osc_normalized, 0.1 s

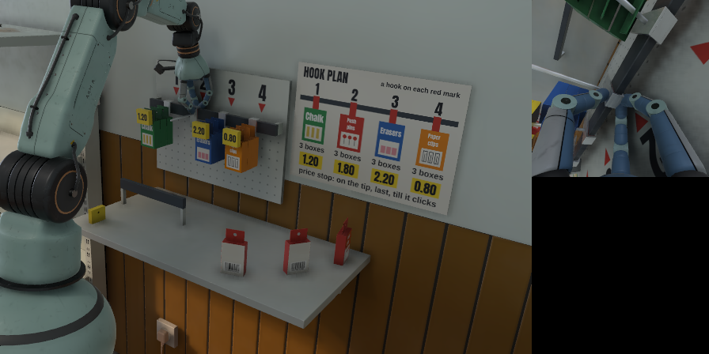R 578 129 305, 27 0 -96, 96 -1 27, 12, tips 0 -26 146, 6 4 146, -5 5 146. Base. Camera -575 -799 626, 81 48 -34, 53 -85 6

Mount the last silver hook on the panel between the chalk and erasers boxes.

[-0.023, 0.002, 0.032, 0.000, -0.020, 0.000, 0.51, 0.000, -0.011, 0.003, 0.041, 0.024, 0.006, -0.041, 0.021, 0.005, 0.000, 0.000, 0.000]
